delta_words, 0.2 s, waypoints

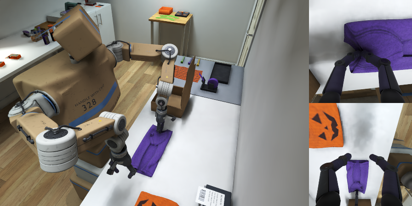R -132 796 474, 0 100 0, -92 0 40, 45, tips 0 -31 146, 0 31 146. L 41 927 841, -2 100 -5, -39 -6 -92, 0, tips 0 10 146, 0 -6 148. Base. Camera 947, 0 64 76, 100 0 0

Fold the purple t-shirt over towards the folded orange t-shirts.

R right 0 tipleft 1 open 1t500500500i500500500 L left 3 up 23 near 5 tipaway 0t500476487i500535476 B500500500
